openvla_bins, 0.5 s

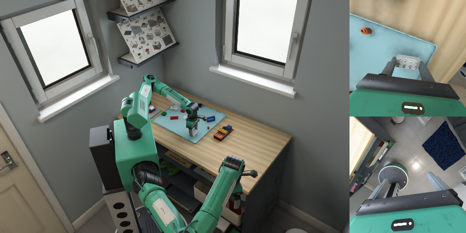R 264 366 1284, 8 78 62, 20 60 -78, 110. L 135 110 1996, 9 78 62, -54 56 -63, 62. Base. Camera 1374, -8 -78 -62

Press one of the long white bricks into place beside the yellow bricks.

128 128 128 128 128 128 255 164 99 107 122 76 87 114 128 128 128
